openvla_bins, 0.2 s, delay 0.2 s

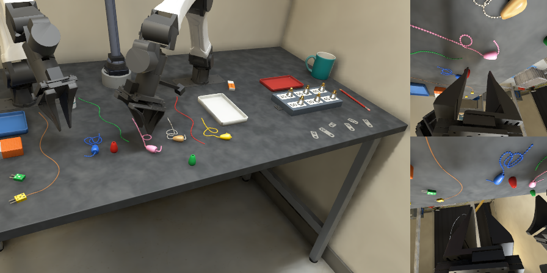R -341 -28 839, 39 92 1, 74 -32 59, 22. L -155 -25 914, -36 90 24, 65 43 -62, 41. Camera 582, 12 -81 -57

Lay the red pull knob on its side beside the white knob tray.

128 128 128 128 128 128 75 113 134 127 122 110 134 139
